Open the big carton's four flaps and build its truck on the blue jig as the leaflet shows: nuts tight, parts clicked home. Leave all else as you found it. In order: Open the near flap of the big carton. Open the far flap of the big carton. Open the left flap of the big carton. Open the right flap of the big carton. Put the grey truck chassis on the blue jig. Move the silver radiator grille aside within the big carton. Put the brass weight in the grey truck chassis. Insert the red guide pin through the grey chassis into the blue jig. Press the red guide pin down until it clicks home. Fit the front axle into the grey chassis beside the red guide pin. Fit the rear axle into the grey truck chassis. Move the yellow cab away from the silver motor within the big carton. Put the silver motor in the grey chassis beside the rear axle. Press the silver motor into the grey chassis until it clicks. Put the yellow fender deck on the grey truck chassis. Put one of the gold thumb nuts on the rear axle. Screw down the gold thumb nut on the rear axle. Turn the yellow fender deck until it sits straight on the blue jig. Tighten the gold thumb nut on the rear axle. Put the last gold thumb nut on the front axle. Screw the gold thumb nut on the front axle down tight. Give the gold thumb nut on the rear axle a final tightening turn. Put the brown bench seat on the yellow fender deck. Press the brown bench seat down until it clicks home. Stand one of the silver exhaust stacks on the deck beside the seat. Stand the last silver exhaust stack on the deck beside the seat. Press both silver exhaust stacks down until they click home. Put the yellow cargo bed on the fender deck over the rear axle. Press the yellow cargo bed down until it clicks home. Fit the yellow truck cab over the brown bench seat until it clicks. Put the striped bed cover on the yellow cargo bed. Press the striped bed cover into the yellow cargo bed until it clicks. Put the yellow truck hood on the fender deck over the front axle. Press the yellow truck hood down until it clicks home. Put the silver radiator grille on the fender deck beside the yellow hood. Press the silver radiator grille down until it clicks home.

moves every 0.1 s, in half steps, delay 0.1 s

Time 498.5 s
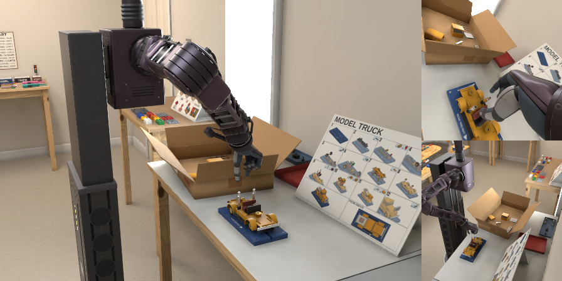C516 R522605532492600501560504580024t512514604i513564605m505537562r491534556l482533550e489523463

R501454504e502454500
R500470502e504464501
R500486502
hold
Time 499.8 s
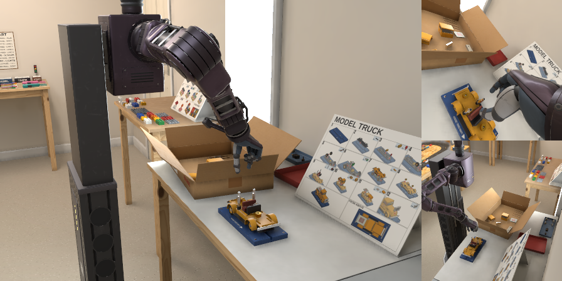C516 R523601532495600501570503571024t512514604i513564605m505537562r491534556l482533550e491516464

R505530507501532492500
R505530505501532492500
R505532505501532492500
R505532505501528492500e543528527
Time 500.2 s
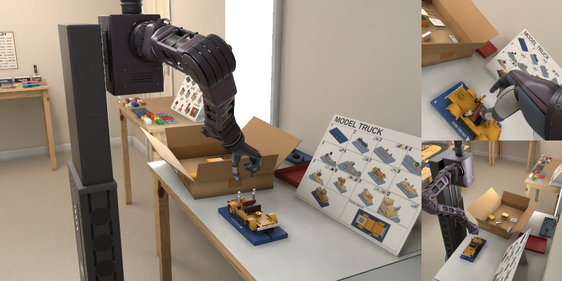C516 R524607532501600502585498553024t512514604i513564605m505537562r491534556l482533550e499520467

R503534506499524494500e533536525
R501528504499516496500
R499516504
hold
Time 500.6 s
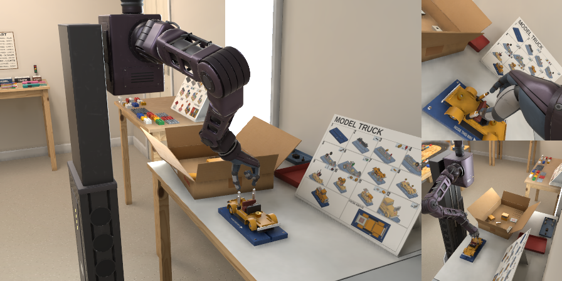C516 R525614533505600502591494540024t512514604i513564605m505537562r491534556l482533550e506526472

hold
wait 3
R500504502
R500508502
R500510502
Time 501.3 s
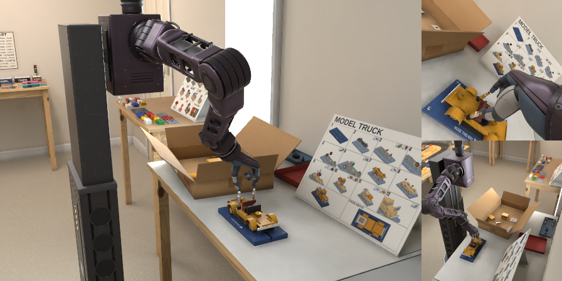C516 R525614533505600502591494540024t512514604i513564605m505537562r491534556l482533550e507527473

R500510502
R500510500
R500512500
R500516500
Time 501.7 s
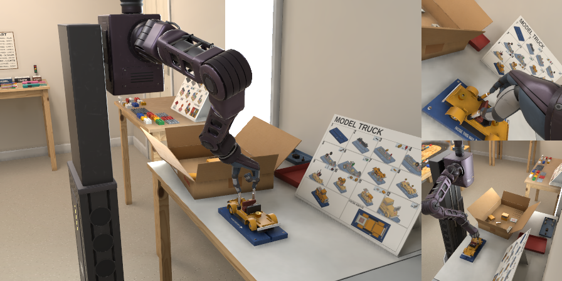C516 R525616533506600502591494540022t512515604i513564605m505537562r491534556l482533550e508527473

R502518498e498512502
hold
R502518498500502502500t502498501
hold
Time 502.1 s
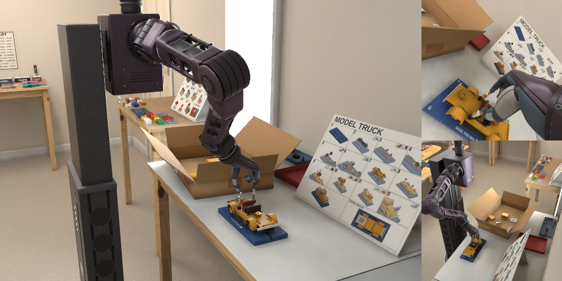C516 R525616533506600502591494540022t512516604i513565605m505537562r491534556l482533550e507528473

R502516498498500502500t502497502i500499501
R502512500494500509500
R502506502491500518500i500498501
R500508502t502498500
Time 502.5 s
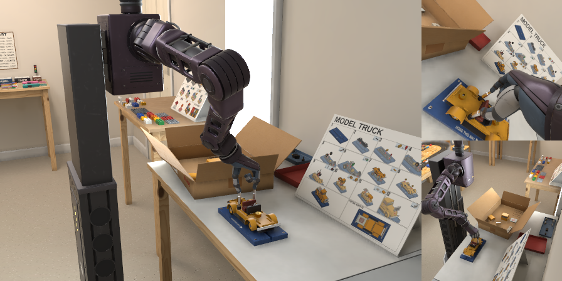C516 R525616533503600501592497540025t512515605i512566606m505537562r491534556l482533550e507527473

R500512500
R498516498499502504500i500496500
R497518496
R497520496t501500500
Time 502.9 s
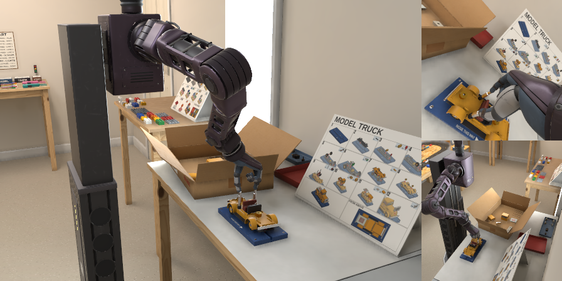C516 R526616534498600499592502540025t513513605i512565606m505537562r491534556l482533550e508527473

R497520496497500505500i501496500
Rt501501500
R495518497499500504500
R493510497501500496500t500502500
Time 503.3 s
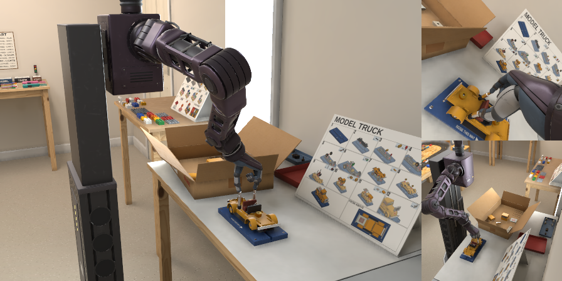C516 R526616534499600499592502540025t513513605i513564605m505537562r491534556l482533550e508527473

R491500497504500487500
R494494499502500489500
R498490500501500496500t500502500i500499500
R498492502i500502500
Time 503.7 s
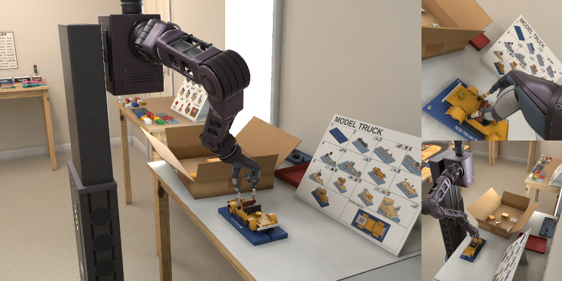C516 R525615533505600502591495540023t513514605i513562606m505537562r491534556l482533550e506527473

R498494502t499500500
hold
hold
hold
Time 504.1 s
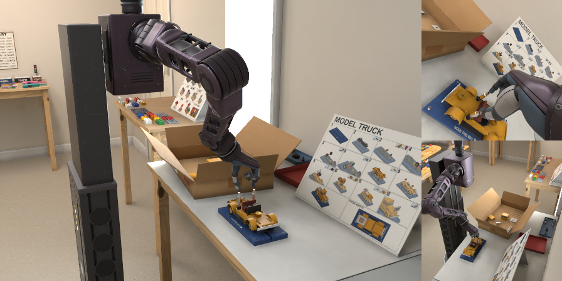C516 R525614533505600502591494540023t513515605i513564606m505537562r491534556l482533550e506527472

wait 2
Rt500497500i500504500m500500503
Rt500490501i502513501m499504519
Rt500481500i504519500m499523537
Rt500478498i504520498m500544538
Ri504513498m501545525
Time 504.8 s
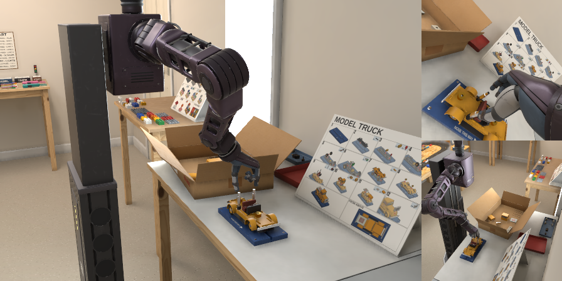C516 R525614533505600502591494540039t512506606i515576607m504540581r491534556l482533550e506527472

Rt500491498i503508499m501535508
hold
hold
hold
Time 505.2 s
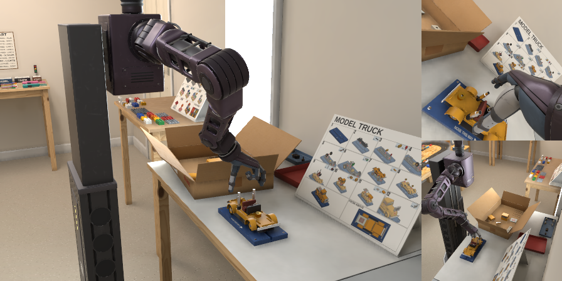C516 R525614533505600502591494540081t512490603i519589604m505587606r491534556l482533550e506527472

R502484524500498500500t500509502i501495501m500495500
R505468550498496502500t500512502i501488501m500489500
R510464578498492502500t500508501m500489500
R513466595498488502500t500504500m500495500
